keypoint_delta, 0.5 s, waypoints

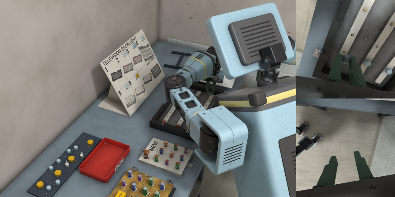R 548 882 1367, 0 100 1, 12 -1 99, 36. L 319 954 1380, 0 100 0, -97 0 24, 16. Base. Camera 1025, 0 59 81, 100 -1 0

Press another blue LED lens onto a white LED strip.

R500500500 L505516504516501497487501505 B500500500
